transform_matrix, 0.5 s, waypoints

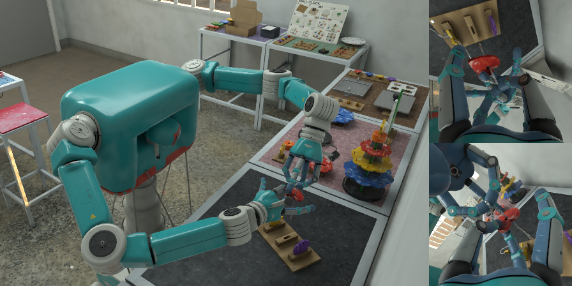R 563 -3 186, 21 97 -11, -2 -11 -99, 0, tips 0 -6 122, 75 0 122, 0 8 123, -83 0 119. L 584 -9 225, 4 -54 -84, 100 6 0, 0, tips 0 4 112, 76 0 122, 0 -5 113, -76 0 122. Base. Camera 796 -757 817, -45 72 -53, 84 55 3
right matrix: 0.978 -0.017 0.210 0.563 -0.210 -0.111 0.971 -0.003 0.007 -0.994 -0.112 0.186; gripper: 0.000; thumb: 0.000 -0.006 0.122; index: 0.075 0.000 0.122; middle: 0.000 0.008 0.123; ring: -0.083 0.000 0.119
left matrix: -0.051 0.998 0.035 0.584 0.841 0.063 -0.538 -0.009 -0.539 0.002 -0.842 0.225; gripper: 0.000; thumb: 0.000 0.004 0.112; index: 0.076 0.000 0.122; middle: 0.000 -0.005 0.113; ring: -0.076 0.000 0.122
base: 0.000 0.000 0.000

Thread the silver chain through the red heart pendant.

right matrix: 0.978 -0.015 0.210 0.564 -0.210 -0.102 0.972 -0.003 0.007 -0.995 -0.103 0.190; thumb: 0.000 0.008 0.113; middle: 0.000 -0.014 0.107; ring: -0.085 0.000 0.117
left matrix: -0.042 0.999 0.035 0.583 0.794 0.054 -0.606 0.017 -0.607 0.002 -0.795 0.223; gripper: 0.016; thumb: 0.000 0.015 0.111; index: 0.096 0.000 0.109; middle: 0.000 -0.014 0.112; ring: -0.095 0.000 0.109
